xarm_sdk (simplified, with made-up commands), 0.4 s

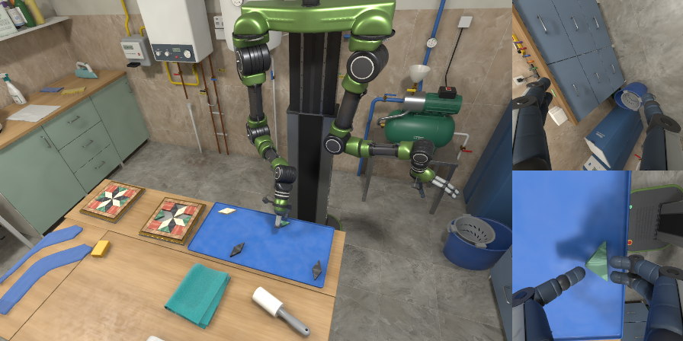R 406 -28 873, 0 0 -100, -100 2 0, 31, tips 0 -25 129, 12 23 131, -12 23 131. L 156 585 952, 17 68 -71, -48 -58 -66, 126, tips 0 75 145, 12 -74 147, -12 -74 147. Base. Camera 1182 211 1874, -70 -30 -65, -32 94 -9
right.set_servo_cartesian([405.7, -28.2, 873.0, -179.8, 0.1, -91.2])
right.set_gripper_position(209)
right.move_thumb(0.0, -24.7, 129.3)
right.move_index(11.5, 23.5, 131.1)
right.move_middle(-11.5, 23.5, 131.0)
left.set_servo_cartesian([155.9, 584.7, 951.6, -137.2, 13.1, -27.9])
left.set_gripper_position(850)
left.move_thumb(0.0, 75.2, 145.4)
left.move_index(11.5, -74.1, 146.5)
left.move_middle(-11.5, -74.1, 146.5)
base.move(0.0, 0.0, 0.0)

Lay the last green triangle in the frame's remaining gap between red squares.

right.set_servo_cartesian([405.7, -28.9, 863.5, -179.9, 0.1, -90.7])
right.set_gripper_position(210)
right.move_thumb(0.0, -24.3, 129.2)
right.move_index(11.5, 23.3, 131.0)
right.move_middle(-11.5, 23.1, 131.0)
base.move(0.1, 0.1, 0.0)
